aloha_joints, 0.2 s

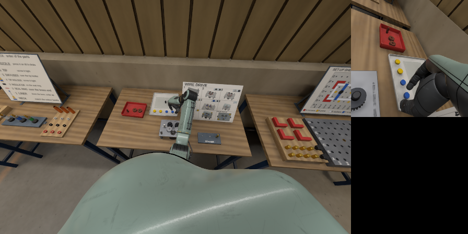R joints 38 25 86 31 -90 -52, 610 -271 137, -1 2 -100, 94 34 0, 14, tips 20 32 148, 21 79 150, 8 53 90, -13 48 79. Torso joints 720. Base. Head -26 56. Camera 93 -31 888, 50 -25 -83, -44 -90 0
[0.667, 0.437, 1.492, 0.540, -1.566, -0.906, 0.12, 0.020, 0.032, 0.148, 0.021, 0.079, 0.150, 0.008, 0.053, 0.090, -0.013, 0.048, 0.079, 0.720, 0.000, 0.000, 0.000, -0.458, 0.979]

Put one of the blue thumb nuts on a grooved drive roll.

[0.635, 0.513, 1.290, 0.519, -1.411, -0.927, 0.13, 0.020, 0.032, 0.148, 0.020, 0.080, 0.150, 0.008, 0.053, 0.090, -0.013, 0.048, 0.080, 0.720, 0.000, 0.000, 0.000, -0.455, 0.979]
